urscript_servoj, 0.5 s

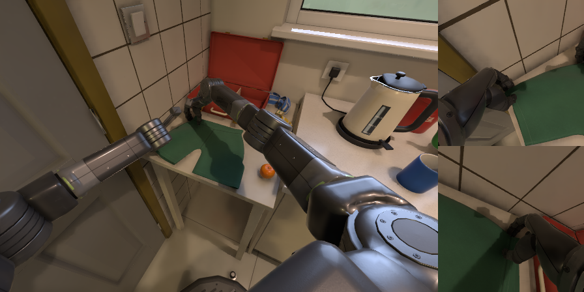R joints 73 22 -52 30 67 -53 -19, 718 -290 856, 0 0 -100, 95 30 0, 40, tips 15 20 124, 24 74 125, 6 74 126, -10 40 66, -21 39 60. L joints 77 -1 -86 68 29 -79 107, 608 -88 886, 22 -23 -95, -88 -46 -9, 1, tips 16 -41 122, 23 -58 125, 5 -57 124, -10 -43 56, -22 -42 51. Torso joints 285. Base. Head -30 44. Camera 87 -43 1377, 59 -36 -72, -50 -86 2
servoj([1.2796, 0.3807, -0.9131, 0.5158, 1.1645, -0.9229, -0.3381]) # right
rq_move(150) # right
set_thumb([0.015, 0.020, 0.124]) # right
set_index([0.024, 0.074, 0.125]) # right
set_middle([0.006, 0.074, 0.126]) # right
set_ring([-0.010, 0.040, 0.066]) # right
set_little([-0.021, 0.039, 0.060]) # right
servoj([1.3397, -0.0163, -1.5087, 1.1886, 0.5061, -1.3717, 1.8761]) # left
rq_move(252) # left
set_thumb([0.016, -0.041, 0.122]) # left
set_index([0.023, -0.058, 0.125]) # left
set_middle([0.005, -0.057, 0.124]) # left
set_ring([-0.010, -0.043, 0.056]) # left
set_little([-0.022, -0.042, 0.051]) # left
set_torso([0.285])
set_base([0.000, 0.000, 0.0000])
set_head([-0.5281, 0.7602])

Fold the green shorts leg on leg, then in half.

servoj([1.2749, 0.3817, -0.9117, 0.5188, 1.1632, -0.9177, -0.3382]) # right
rq_move(149) # right
servoj([1.3400, -0.0158, -1.5084, 1.1899, 0.5062, -1.3726, 1.8764]) # left
rq_move(255) # left
set_thumb([0.016, -0.049, 0.119]) # left
set_index([0.023, -0.053, 0.123]) # left
set_middle([0.005, -0.053, 0.122]) # left
set_little([-0.021, -0.042, 0.052]) # left
set_base([0.000, 0.000, 0.0003])
